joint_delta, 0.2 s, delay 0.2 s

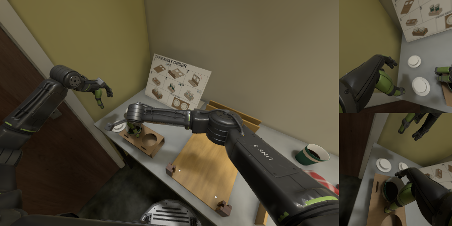R joints 73 -11 -92 71 44 -61 55, 466 226 885, 0 0 -100, 80 60 0, 96, tips 15 -11 123, 24 104 125, 6 104 125, -10 41 64, -21 39 59. L joints 47 57 -32 96 56 -76 21, 553 371 989, 0 0 -100, -100 3 0, 73, tips 15 -3 125, 23 -91 126, 6 -91 126, -10 -40 66, -21 -39 60. Torso joints 443. Base. Camera 103 10 1412, 67 5 -74, 8 -100 0

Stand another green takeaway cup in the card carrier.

R529506528527523463495500t500500500i500501500m500501500r500499501l500500499 L500500500500500500500501t500500500i500500500m500500500r500500499l500500500 B500500500
